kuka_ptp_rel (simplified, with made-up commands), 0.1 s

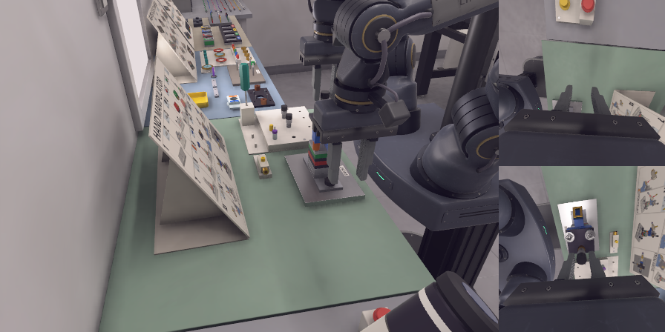R joints -52 23 -5 98 -12 73 144, 329 29 997, 1 0 -100, 100 -3 1, 27. L joints -14 4 -19 103 -20 73 -89, 380 306 983, 0 0 -100, 100 0 0, 36. Torso joints 430. Base. Camera 587 753 1323, -10 -82 -56, -99 14 -4

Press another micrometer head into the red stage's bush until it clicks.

R: PTP_REL {A1 -0.12, A2 -0.56, A3 0.17, A4 -1.30, A5 0.29, A6 1.77, A7 -0.42}
